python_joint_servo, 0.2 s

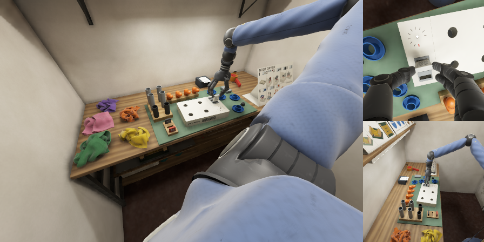R joints 15 115 -33 103 -65 23 49, 469 -815 143, 4 7 -100, 67 74 8, 42, tips 0 -29 177, 15 29 180, -15 41 178. Torso joints 610. Base. Head -46 44. Camera 110 -69 629, 50 -51 -70, -72 -70 0
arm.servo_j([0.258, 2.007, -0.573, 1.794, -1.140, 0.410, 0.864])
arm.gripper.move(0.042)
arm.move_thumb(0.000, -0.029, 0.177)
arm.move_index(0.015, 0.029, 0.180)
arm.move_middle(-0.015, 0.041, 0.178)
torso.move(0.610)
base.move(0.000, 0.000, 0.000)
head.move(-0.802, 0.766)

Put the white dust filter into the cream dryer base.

arm.servo_j([0.255, 1.995, -0.579, 1.794, -1.138, 0.401, 0.879])
arm.gripper.move(0.027)
arm.move_thumb(0.000, -0.023, 0.175)
arm.move_index(0.015, 0.021, 0.178)
